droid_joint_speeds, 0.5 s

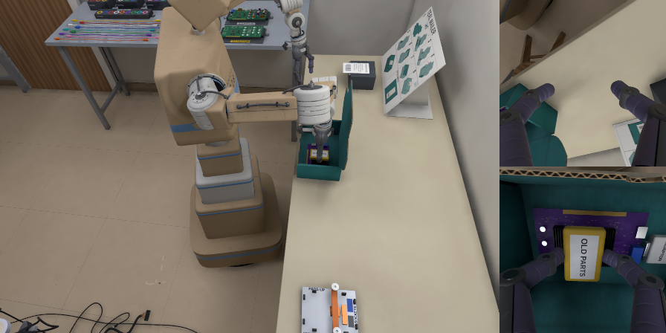R joints 104 22 -120 100 -63 6 92, 391 -208 849, 0 0 -100, 27 96 0, 40, tips 0 -28 146, 0 29 146. L joints 108 28 -104 111 -67 2 39, 410 152 941, 18 -18 -97, 71 71 0, 65, tips 0 41 146, 0 -41 147. Torso joints 485. Base. Camera 131 -1013 1822, 0 63 -78, 99 -10 -9

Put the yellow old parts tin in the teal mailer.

[-0.05, -0.01, -0.01, -0.03, 0.02, -0.03, -0.02, 0.67, 0.000, -0.026, 0.006, 0.000, 0.038, 0.009, 0.00, 0.00, 0.00, 0.00, 0.00, 0.00, 0.00, 0.48, 0.000, 0.000, 0.000, 0.000, 0.000, 0.000, 0.000, 0.000, 0.000, 0.000]
